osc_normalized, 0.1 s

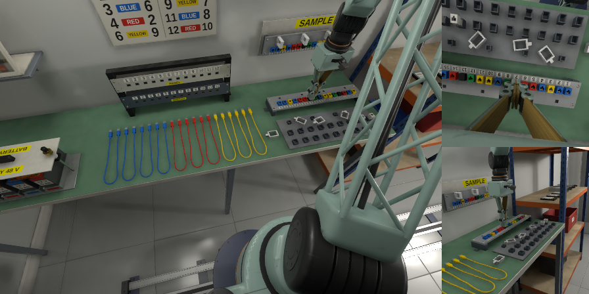R 666 -391 922, 0 0 -100, 0 100 0, 0. Base. Camera 47 196 1580, 53 -12 -84, -22 -98 0

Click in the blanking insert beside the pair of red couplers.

[0.000, -0.001, -0.006, 0.000, 0.000, 0.000, 1.00, 0.000, 0.000, 0.000]
